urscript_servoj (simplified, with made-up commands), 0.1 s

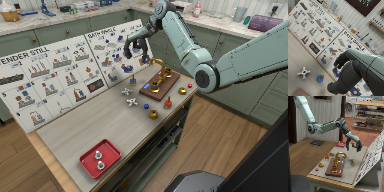R joints 77 33 84 21 -86 -32, 315 -628 177, 0 0 -100, 75 -66 0, 63, tips 20 15 149, 30 97 150, 8 97 150, -13 48 79. Torso joints 631. Base. Camera 466 115 561, -20 -73 -65, -97 23 4
servoj([1.3458, 0.5790, 1.4600, 0.3625, -1.4938, -0.5502])
rq_move(115)
set_thumb([0.020, 0.015, 0.149])
set_index([0.030, 0.097, 0.150])
set_middle([0.008, 0.097, 0.150])
set_ring([-0.013, 0.048, 0.079])
set_torso([0.631])
set_base([0.000, 0.000, 0.0000])

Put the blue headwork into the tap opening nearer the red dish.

servoj([1.3111, 0.5375, 1.3928, 0.3245, -1.3659, -0.5163])
rq_move(123)
set_thumb([0.019, 0.017, 0.149])
set_index([0.031, 0.095, 0.150])
set_middle([0.008, 0.096, 0.150])
